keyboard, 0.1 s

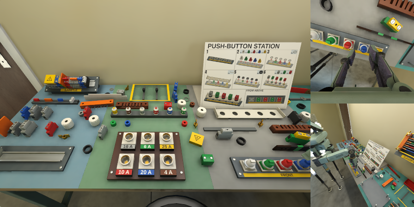R 478 387 196, 0 100 0, 96 0 26, 39. Base. Camera 484, 0 69 73, 100 0 0

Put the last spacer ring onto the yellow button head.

> a17 r6 w16 q8 z3
